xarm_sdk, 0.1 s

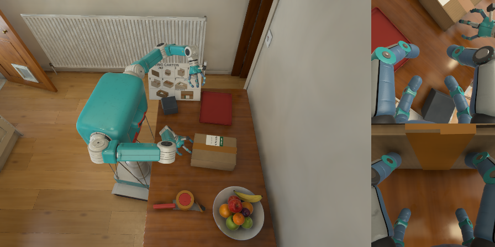R 417 16 808, 61 2 -79, -54 -72 -43, 99, tips 0 -56 123, 56 0 123, 0 57 123, -57 0 123. L 429 334 1101, 30 -53 -79, 7 -82 57, 49, tips 0 31 123, 31 0 123, 0 -31 123, -32 0 123. Base. Camera 518 -660 2129, -9 55 -83, 98 18 1
right.set_servo_cartesian([416.5, 15.6, 808.3, -151.4, -25.2, -49.8])
right.set_gripper_position(670)
right.move_thumb(0.0, -56.0, 123.0)
right.move_index(55.9, 0.0, 123.4)
right.move_middle(0.0, 56.7, 123.4)
right.move_ring(-56.6, 0.0, 123.5)
left.set_servo_cartesian([428.6, 333.7, 1100.6, 144.2, -12.0, 13.3])
left.set_gripper_position(331)
left.move_thumb(0.0, 31.3, 122.8)
left.move_index(31.4, 0.0, 123.1)
left.move_middle(0.0, -31.3, 123.0)
left.move_ring(-31.5, 0.0, 123.1)
base.move(0.0, 0.0, 0.0)

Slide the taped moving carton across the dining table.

right.set_servo_cartesian([420.1, 15.3, 817.9, -149.2, -27.0, -50.8])
right.set_gripper_position(684)
right.move_thumb(0.0, -58.0, 123.6)
right.move_index(57.9, 0.0, 123.4)
right.move_middle(0.0, 57.1, 123.4)
right.move_ring(-56.9, 0.0, 123.4)
left.set_servo_cartesian([399.7, 376.9, 1108.5, 146.2, -13.0, 6.8])
left.set_gripper_position(333)
left.move_thumb(0.0, 31.1, 122.8)
left.move_index(31.2, 0.0, 122.6)
left.move_middle(0.0, -30.8, 123.1)
left.move_ring(-31.1, 0.0, 123.2)
